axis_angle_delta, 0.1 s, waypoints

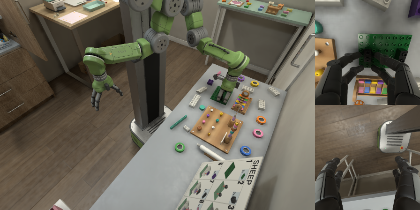R 50 -406 102, 0 0 -100, 0 100 0, 126, tips 18 -74 147, 18 74 147, -18 74 147, -18 -74 147. L 425 118 27, 0 0 -100, -25 97 0, 31, tips 18 23 146, 18 -23 146, -18 -16 146, -18 18 146. Base. Camera 681 -634 786, -48 44 -76, 68 74 0

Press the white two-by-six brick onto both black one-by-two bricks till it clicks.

right position: 0.0 0.0 0.0; rotation: -0.70 0.13 0.70 0.1
left position: 0.0 0.0 0.5; gripper: 4.9; thumb: 0.0 0.9 0.1; index: 0.0 -1.0 0.1; middle: 0.0 -1.5 0.0; ring: 0.0 1.3 0.0
base: 0.0 0.0 0.0
